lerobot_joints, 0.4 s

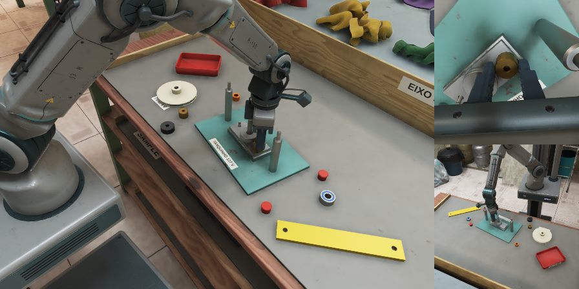R joints 51 40 34 103 -30 46 51, 524 -224 75, 1 0 -100, -79 -61 -1, 30. Torso joints 494. Base. Camera 15 -579 661, 50 51 -70, 71 -70 0
{"j1.pos": 50.9, "j2.pos": 40.4, "j3.pos": 34.1, "j4.pos": 102.7, "j5.pos": -30.3, "j6.pos": 45.7, "j7.pos": 50.5, "grip.pos": 27, "t1.pos": 493.9, "forward.pos": 0.0, "left.pos": 0.0, "turn_left.pos": 0.0}

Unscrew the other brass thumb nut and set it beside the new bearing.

{"j1.pos": 50.6, "j2.pos": 40.2, "j3.pos": 33.7, "j4.pos": 103.0, "j5.pos": -30.0, "j6.pos": 45.4, "j7.pos": 53.3, "grip.pos": 38, "t1.pos": 494.0, "forward.pos": 0.0, "left.pos": 0.0, "turn_left.pos": 0.0}
